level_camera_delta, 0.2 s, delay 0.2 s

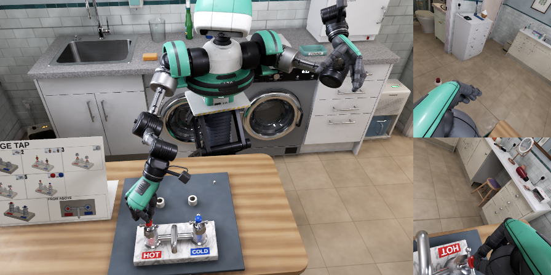R -182 761 559, 0 100 0, -66 0 -75, 0, tips 14 39 125, 18 48 125, 6 43 68, -10 42 61, -21 40 55. L 386 443 829, -50 63 -60, -84 -19 50, 96, tips 15 12 123, 21 -106 124, 4 -106 125, -13 -107 122, -28 -104 102. Base. Camera 923, -1 63 78, 100 1 0

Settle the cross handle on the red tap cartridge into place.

R494487506483506482530t501478500i497531502m500500505r500500504l500500503 L500500499 B500500500
